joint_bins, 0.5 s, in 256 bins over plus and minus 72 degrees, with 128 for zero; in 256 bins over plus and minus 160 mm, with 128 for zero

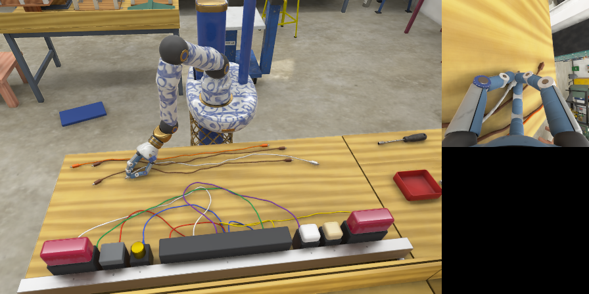R joints 37 49 -7 131 9 -55 67, 408 -385 15, 49 -67 -56, -54 -73 41, 5, tips 0 -10 145, 6 4 144, -9 11 146. Torso joints 525. Base. Camera 1207 -140 962, -69 10 -72, 12 99 2

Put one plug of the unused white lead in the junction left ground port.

127 117 127 132 128 134 126 0 128 128 128 128 127 127 128 128 128 128 128 128 128
